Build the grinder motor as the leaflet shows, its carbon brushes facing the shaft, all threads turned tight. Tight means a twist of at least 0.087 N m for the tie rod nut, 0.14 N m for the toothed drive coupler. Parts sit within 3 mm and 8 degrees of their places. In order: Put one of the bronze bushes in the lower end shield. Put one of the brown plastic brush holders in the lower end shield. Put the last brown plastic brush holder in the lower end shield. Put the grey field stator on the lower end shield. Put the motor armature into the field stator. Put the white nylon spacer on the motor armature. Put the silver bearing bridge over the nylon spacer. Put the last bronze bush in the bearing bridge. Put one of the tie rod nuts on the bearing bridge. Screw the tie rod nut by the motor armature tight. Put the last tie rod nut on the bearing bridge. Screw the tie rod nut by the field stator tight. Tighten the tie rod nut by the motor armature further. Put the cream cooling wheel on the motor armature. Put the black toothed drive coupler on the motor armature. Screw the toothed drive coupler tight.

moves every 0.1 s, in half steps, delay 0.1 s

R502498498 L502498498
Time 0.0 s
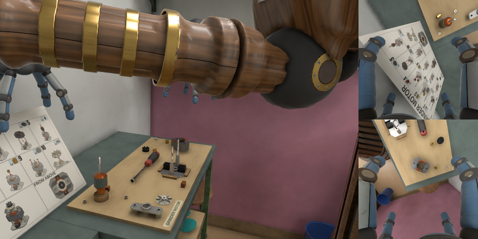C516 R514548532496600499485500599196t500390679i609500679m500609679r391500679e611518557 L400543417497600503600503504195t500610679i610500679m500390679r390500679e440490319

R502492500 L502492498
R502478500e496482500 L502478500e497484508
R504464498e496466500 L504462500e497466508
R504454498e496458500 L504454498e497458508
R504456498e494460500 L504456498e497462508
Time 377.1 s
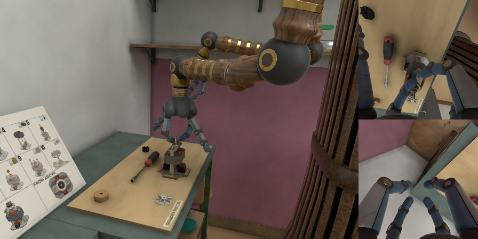C516 R511553570467591526450507414044t500468679i532500679m500531679r469500679e634496521 L503584481500600500573500568014t500517663i646500658m500483663r354500658e559502393

Lt500498500m500503500
Lt500495500m500505500
Lt500498500m500502500
L502500496t500498499i499500501m500503498r502500501
L502500496500506502500t500496498i496500504m500506496r506500505
L502498498500538502500t500495497i492500507m500508495r508500506
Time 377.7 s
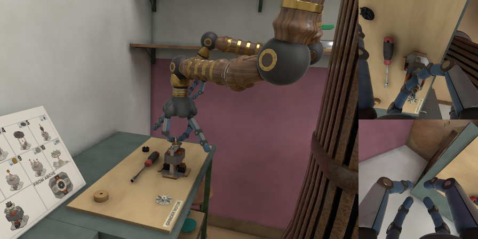C516 R511553570467591526450507414044t500468679i532500679m500531679r469500679e634496521 L503584481500600500574500568006t500513662i645500658m500487662r356500659e559502393

L502498498500574500500t500498498i491500507m500504498r508500506
L502500496500590498500r508500506
L502500498500590500500t500498499r506500505
L502500498500590500500i496500503r506500504
L502500498498592500500i495500503r506500504
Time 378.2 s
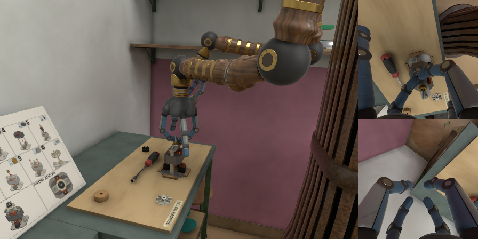C516 R511553570467591526450507414044t500468679i532500679m500531679r469500679e634496521 L503584481499600500600501503004t500512662i635500666m500488662r367500668e559502392

L502500498498592500500t500497498i494500504m500505496r506500503
L502500496500590500500i494500503m500506496r507500504
L500500496500590500500t500496497i493500504m500507495r508500504
L502500498500592500500i492500504r507500504
L502500498500592500500i491500505r506500503
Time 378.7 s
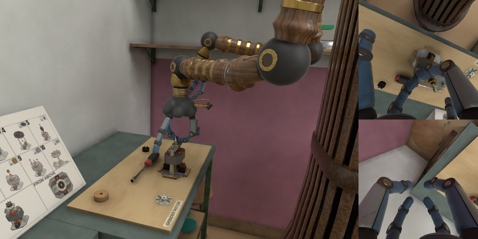C516 R511553570467591526450507414044t500468679i532500679m500531679r469500679e634496521 L503584481499600500559500419004t500512662i624500673m501488662r378500674e558502392

L502500498500584500500t500496498i492500504r505500503
L502500498500552500500
hold
hold
hold
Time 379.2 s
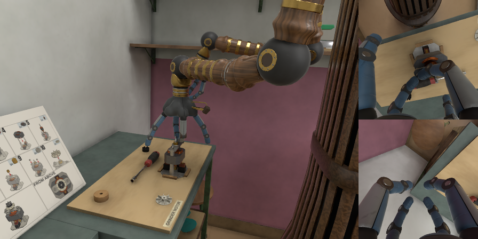C516 R511553570467591526450507414044t500468679i532500679m500531679r469500679e634496521 L503584481499600500522500402004t500512662i617500677m501488662r383500677e558502392

L502500498500494500500t500498499m500503498
L502500498500482500500t500500499m500501500
L502500498500450500500t500501500m500499500
L500500498500422500500t500502500m500498500
L500500496500408500500t500503500m500497500
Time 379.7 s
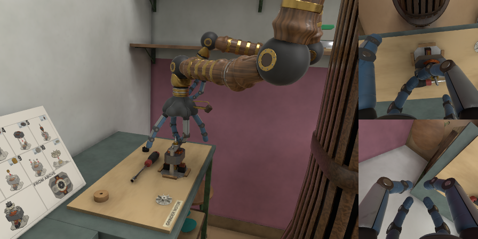C516 R511553570467591526450507414044t500468679i532500679m500531679r469500679e634496521 L503584481500600500554500416006t500513662i617500677m501487662r383500677e558502393

L500500496500406500500t500503500m500496500
L502498498502406502500i504500498r496500498
L502498498502408502500t500502501i515500492m499498501r484500491
L502498496502408500500i520500488r483500490
L500498498500408500500i519500488r484500490
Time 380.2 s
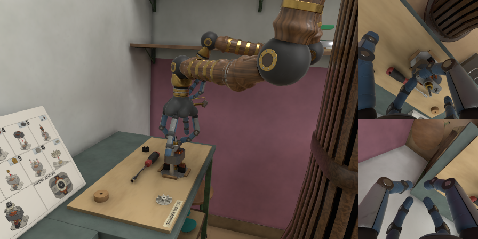C516 R511553570467591526450507414044t500468679i532500679m500531679r469500679e634496521 L503584481499600500599501489013t500517662i630500670m500484662r371500670e559502392

L500498498500408500500i514500490m500499500r485500489
L500500498502408500500i509500493m500499500r489500491
L502500496502408500500i505500496r493500494
L502498496500428500500
L502498498500466500500i501500499r498500498
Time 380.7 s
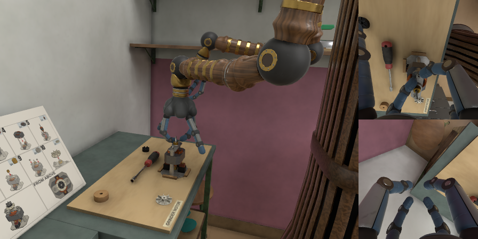C516 R511553570467591526450507414044t500468679i532500679m500531679r469500679e634496521 L503584481500600500574501568014t500517663i644500659m500483663r355500658e559502393

Li502500498
hold
hold
Lt500495500i502500498m500505500
hold
Lm500505500
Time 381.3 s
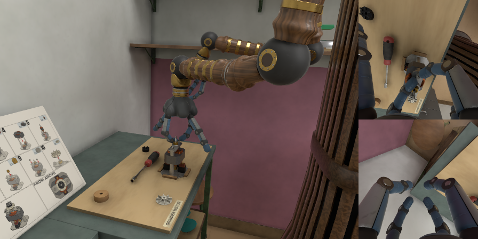C516 R511553570467591526450507414044t500468679i532500679m500531679r469500679e634496521 L503584481500600500573500568008t500513663i644500660m500486663r354500657e559502393

Lt500499499i502500498m500503498r501500501
L500498496500520500500t500498498i499500501m500504497r504500504
L500498496500558500500i497500503r506500505
L502500498500584500500t500497498i496500503r508500506
L502500498500590500500i496500503r508500506
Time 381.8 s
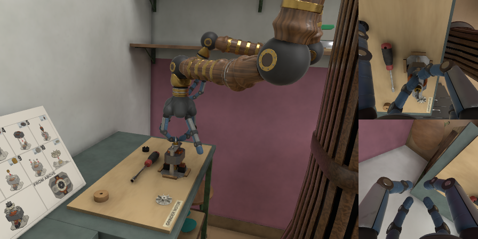C516 R511553570467591526450507414044t500468679i532500679m500531679r469500679e634496521 L503584481500600500596501528004t500512662i639500664m500488662r362500663e558502393

L502500498500590500500i496500503r507500505
L502500498500592500500t500497498i494500504m500504498r506500504
L502500496500592500500t500496498i493500505r507500505
L500500496500590500500i492500505m500505497r507500505
L500500498500590500500t500495497i492500505m500506496r508500505
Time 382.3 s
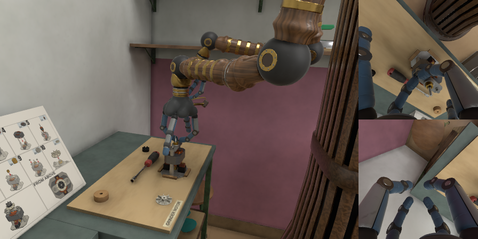C516 R511553570467591526450507414044t500468679i532500679m500531679r469500679e634496521 L503584481499600500588501452004t500512662i631500669m500488662r371500670e559502392

L500500498498590500500i492500505r508500505
L500500498498590500500t500496497i492500505r507500504
L502500498500592500500i494500503m499505497r506500503
L502500498500570500500
L502500498500532500500i497500501r503500501
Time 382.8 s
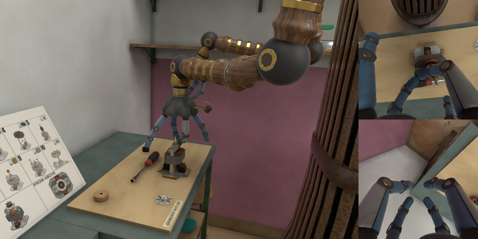C516 R511553570467591526450507414044t500468679i532500679m500531679r469500679e634496521 L503584481499600500526500403004t500512662i620500675m500488662r381500676e558502392

L502500498500508500500i496500501r503500501
Li496500502
hold
L500500498500496500500t500498499i500500501m500502499
L500500498500490500500t500500501i502500499m500501500r499500500
L502500498500468500500t500501500m500499500
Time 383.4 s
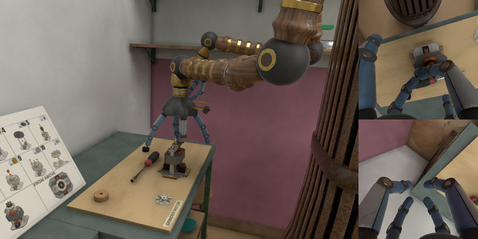C516 R511553570467591526450507414044t500468679i532500679m500531679r469500679e634496521 L503584481500600500524500403004t500512662i617500677m500488662r384500677e558502393

L502500498500436500500t500502500i501500499m500498500
L500500498502414500500t500503500m500497500
L500498496502408502500t500503500m500496500
L502498496500406502500t500503500m500498500
L502498498500406500500i509500495m500498501r491500495
